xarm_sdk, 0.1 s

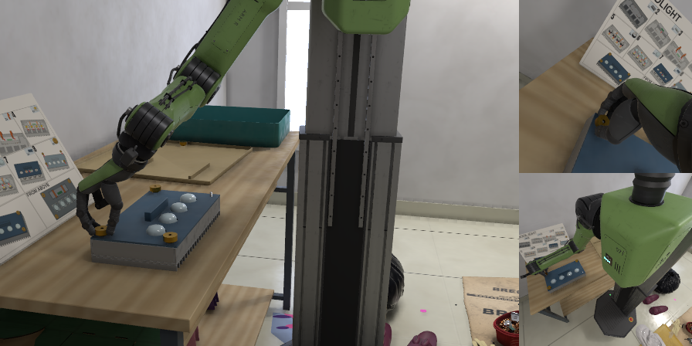R 382 -498 67, 1 3 -100, -16 -99 -3, 17, tips 18 30 124, 25 62 125, 7 62 124, -10 43 55. Base. Camera 1313 -135 461, -96 -7 -28, -8 100 2
arm.set_servo_cartesian([382.0, -498.2, 66.5, -178.4, 0.0, -9.3])
arm.set_gripper_position(154)
arm.move_thumb(17.7, 29.7, 124.0)
arm.move_index(25.2, 62.3, 125.0)
arm.move_middle(6.6, 62.0, 124.4)
arm.move_ring(-10.0, 42.7, 55.4)
base.move(0.0, 0.0, 0.0)

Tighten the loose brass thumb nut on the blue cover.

arm.set_servo_cartesian([382.7, -498.1, 65.3, -179.1, 0.0, -2.3])
arm.set_gripper_position(24)
arm.move_thumb(24.5, 61.9, 109.8)
arm.move_index(21.6, 47.1, 119.6)
arm.move_middle(5.6, 47.9, 117.7)
arm.move_ring(-9.9, 42.5, 55.8)
